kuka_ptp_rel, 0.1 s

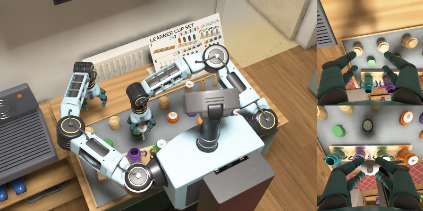R joints 117 -4 -104 92 -63 76 9, 350 107 242, 0 -1 -100, -17 -99 1, 23, tips 19 -20 131, 19 19 131, -19 20 130, -19 -20 131. L joints 103 35 -108 69 -76 84 -69, 580 239 211, 0 0 -100, -18 -98 0, 60, tips 19 38 131, 19 -38 131, -19 -38 131, -19 38 131. Torso joints 623. Base. Camera -357 349 1403, 54 -24 -81, -45 -89 -3

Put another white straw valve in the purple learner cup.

R: PTP_REL {A1 -0.17, A2 -2.50, A3 0.49, A4 -2.27, A5 0.22, A6 0.38, A7 0.46}
R: GRIP(8.2)
L: GRIP(60.1)
